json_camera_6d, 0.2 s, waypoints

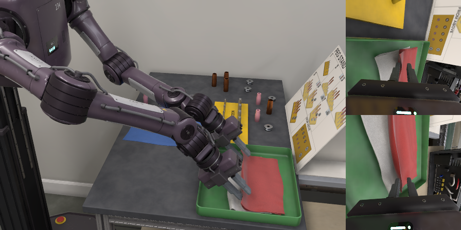R 188 208 1080, 68 68 28, 72 -53 -45, 20. L 216 121 1228, 67 69 27, 72 -53 -45, 18. Base. Camera 1604, -1 -86 -51
{"right": {"position": [0.188, 0.208, 1.080], "rotation": [0.165, -0.504, 0.848, 0.718, -0.527, -0.453], "gripper": 0.020}, "left": {"position": [0.216, 0.121, 1.228], "rotation": [0.163, -0.496, 0.853, 0.720, -0.531, -0.447], "gripper": 0.018}, "base": [0.000, 0.000, 0.000]}

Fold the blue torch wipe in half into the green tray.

{"right": {"position": [0.182, 0.203, 1.077], "rotation": [0.165, -0.506, 0.847, 0.723, -0.522, -0.453], "gripper": 0.020}, "left": {"position": [0.211, 0.115, 1.225], "rotation": [0.163, -0.500, 0.851, 0.727, -0.521, -0.446], "gripper": 0.022}, "base": [0.000, 0.000, 0.000]}
